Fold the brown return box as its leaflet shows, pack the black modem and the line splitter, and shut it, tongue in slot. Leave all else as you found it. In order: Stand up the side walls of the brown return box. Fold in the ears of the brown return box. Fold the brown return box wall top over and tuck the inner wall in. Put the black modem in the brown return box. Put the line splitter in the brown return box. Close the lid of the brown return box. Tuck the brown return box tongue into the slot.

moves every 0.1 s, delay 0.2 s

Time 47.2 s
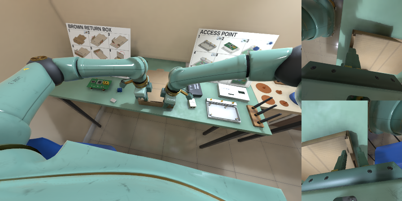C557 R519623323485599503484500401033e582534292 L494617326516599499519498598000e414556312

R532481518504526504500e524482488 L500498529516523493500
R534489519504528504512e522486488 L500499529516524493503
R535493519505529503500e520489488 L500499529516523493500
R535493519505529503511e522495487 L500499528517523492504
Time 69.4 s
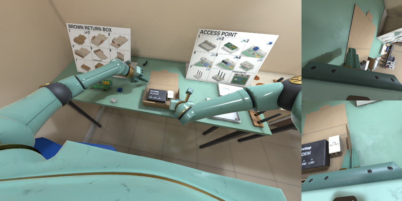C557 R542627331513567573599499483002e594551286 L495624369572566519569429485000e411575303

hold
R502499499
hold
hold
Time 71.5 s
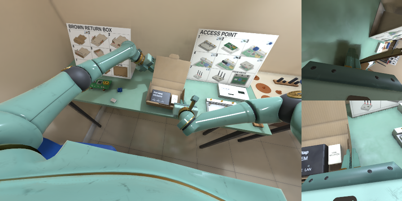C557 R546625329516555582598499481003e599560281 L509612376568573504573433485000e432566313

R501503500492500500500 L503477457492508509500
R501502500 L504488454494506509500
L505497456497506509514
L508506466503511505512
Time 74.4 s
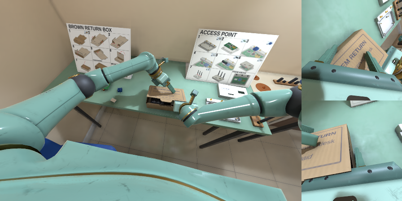C557 R546627330514567573598499482018e600554282 L528616344561579490539459417083e434572310

R497478482496500502500
R495473475494501503500e508481499
R494473471491500504500
R493477469487500506500
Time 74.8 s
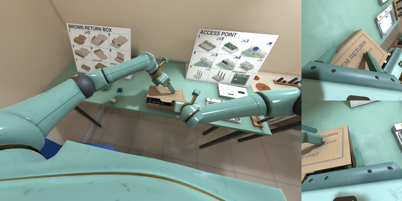C557 R545623325513569571598500482018e602551281 L528616343561579489539459418083e434572310

R494483470486500507500 L499503499
R494487475488500506500 L499507500
R489493483487499508500 L499511500
R480499492484497514500 L499513500
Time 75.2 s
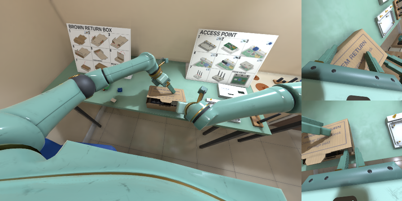C557 R543613313507580559598505482018e606543280 L528617343561579490539459417083e434573310

R472503498482496519482 L499513500
R468505501482496520500 L499513500
R464505504483495520500 L499511500
R462506508486495519500 L499508500
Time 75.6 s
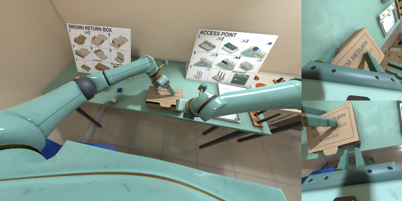C557 R535612309490591541597519483010e609540278 L528620343561579489539459417084e434574309

R465506510489495516500 L499506500
R473505509493496511500 L499506500
R483503506496498507500
R492501503498499504500
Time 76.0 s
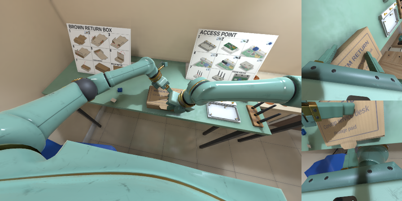C557 R521614312465591520591539483000e606545280 L529622343561578489539459418084e435575309

hold
hold
hold
hold
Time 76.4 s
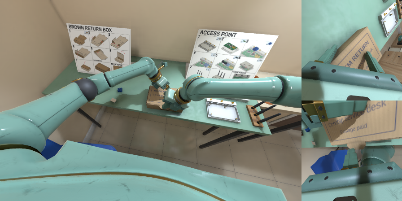C557 R516615313458589516588544484000e604547281 L529622343561578489538458418084e435576309

hold
R500501500
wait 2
R501500500
hold
R500501500 L499505500
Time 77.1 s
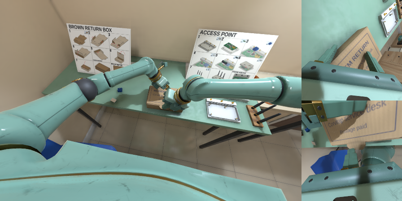C557 R516615313458589516588544483000e604547281 L529622343561578489538458418084e435576309

R501506498500499500500 L499502499
R502510496500497500500 L499499499
R502512496 L499498499
R500512498
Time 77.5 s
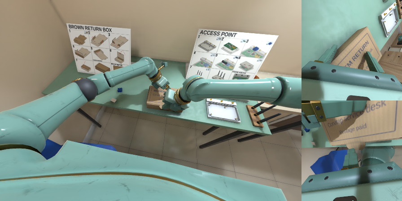C557 R516617313458589516588544484000e604548280 L528622343561578489539458418084e435575309

R500512499
R500513498
R500514497
R500514498
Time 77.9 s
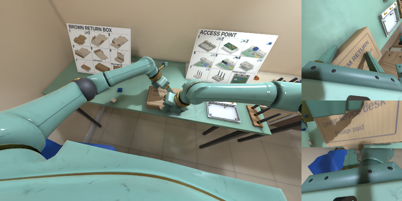C557 R517620313458589516588545486000e604551280 L528622343560579490539460417083e434575309

R501513500
R501511502 L500500501
R501508504 L500498500
R501506505 L500496500
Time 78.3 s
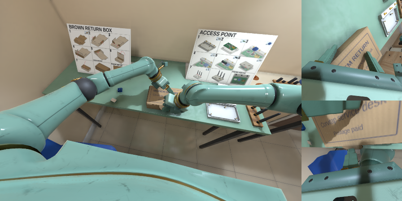C557 R517622313457589516588545487000e605552280 L528622343560579490539460417083e434575309

R502503507 L500496501
R502501508 L501496500
R502498508 L501496499
R502496508 L501495497
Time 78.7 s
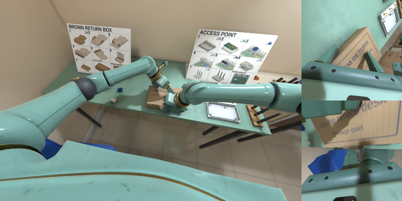C557 R517622313457589514588545486000e604551280 L528620344560579490539460417084e434575309

R501492507
R501490506
L500500496
R501496506 L500502496
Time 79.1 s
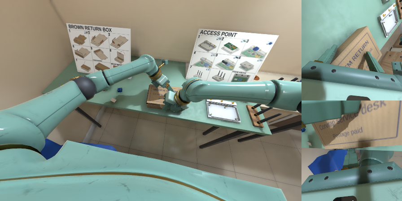C557 R517620314458590513589544486000e604550280 L528619344560579491539461417084e434574309

L500504497
L501504497
L500504496
R501499504 L500503496
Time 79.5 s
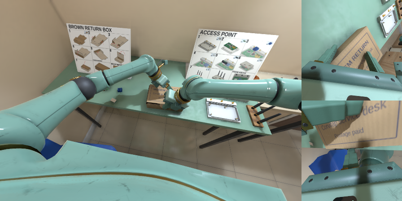C557 R517619315457590513589544486000e604549280 L528620344561579490539460417084e434574309

R501499505
R501499506 L500502496
R502499507
R502499507 L501502496
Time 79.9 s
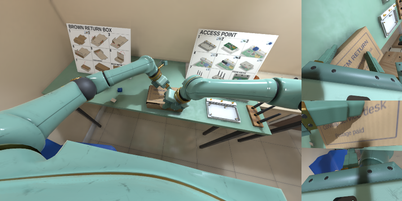C557 R517619315457590513589544486000e604549280 L528620344561579490539459417084e434575309

R502499508
R502499509 L500502496
L500503496
R502500509
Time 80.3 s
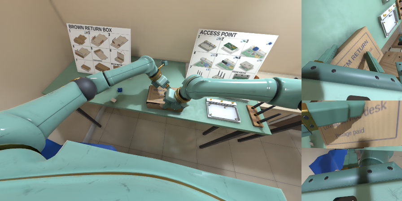C557 R517618316457589513588544486000e604549281 L528621344561579490539459417084e434575309

hold
hold
R502500504 L500501496
R501500501 L500499496
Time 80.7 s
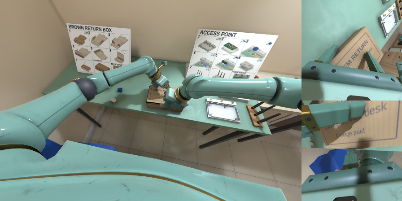C557 R517618316457589512588544486000e603549281 L528621344561578490539459418084e434575309

R501499500 L500497496
R501498500 L501495496
R501499501 L501495497
R501500503 L501496498
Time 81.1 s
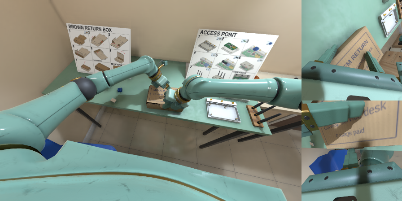C557 R517618315457589514588544486000e604549280 L528620344560579490539460417084e434575309

R501501504
R501501505 L501499498
hold
hold
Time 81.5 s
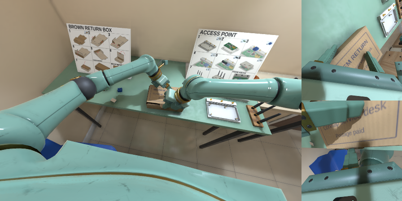C557 R517618315457589514588544486000e604549280 L528619344560579490539460417084e434574309

R500501500 L501503497
R500502495 L501506497
R499505493 L500506498
R499507493 L500503499
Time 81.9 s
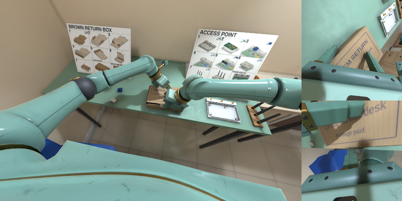C557 R517618315458589514589544486000e604549280 L528621343560579490539460417084e434574309

R499510494
R499512496
R500513498
R500511500
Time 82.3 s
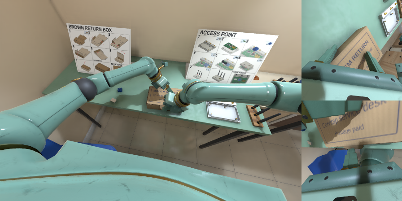C557 R517621313458589515589544486000e604551280 L528622343560579490539460417083e434575309

L501500500
R500503504 L501499499
R501496505 L500497499
R501494506 L500496499
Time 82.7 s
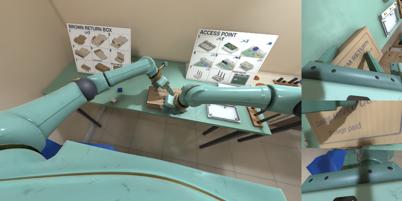C557 R517625312458589514589544486000e604553279 L528621343560579490539459417083e434575309

R501493506 L500496499
R501493506 L500496498
R501492505 L500496498
R501492505 L500496499
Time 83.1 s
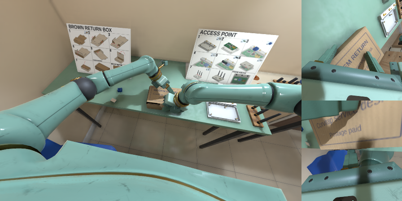C557 R517623314458590514589544486000e604552280 L528620343560579490539459417084e434575309

R501490505
R501490505 L500499499
R501492505
hold
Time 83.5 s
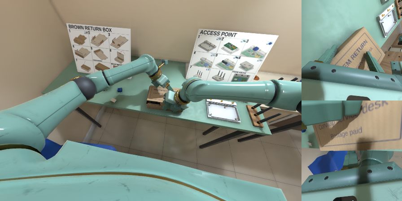C557 R517620315458590514589544486000e604550280 L528619343561579490539459417084e434574309

R501497504
hold
hold
hold
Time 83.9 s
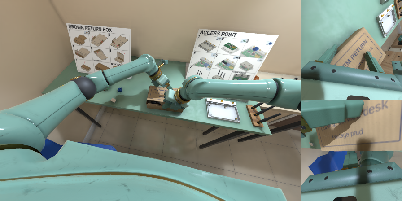C557 R517619316458590514589544486000e604550280 L528619343561579489539459417084e434574309

hold
L500502499
L500503499
R500500501 L500505499
